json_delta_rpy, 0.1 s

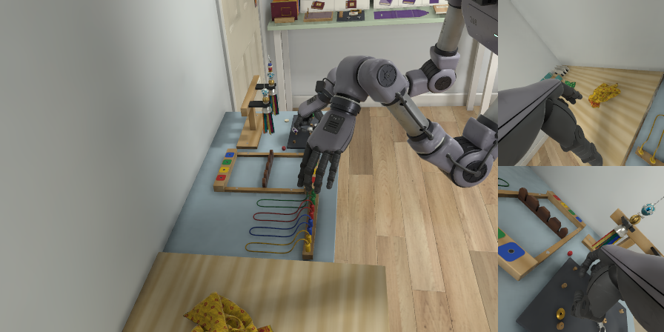R 475 -352 49, 1 -6 -100, 99 -16 2, 12, tips 16 27 109, 23 65 110, 5 43 74, -11 40 66, -27 38 60. L 560 266 330, 9 0 -100, -67 -74 -6, 96, tips 15 12 123, 26 -105 124, 5 -106 125, -16 -106 122, -40 -102 103. Base. Camera 711 1066 934, 0 -82 -58, -99 8 -11

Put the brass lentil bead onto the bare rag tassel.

{"right": {"position": {"x": -2.1, "y": 0.3, "z": 0.0}, "rotation": {"roll": 0.8, "pitch": 0.1, "yaw": -3.2}}}
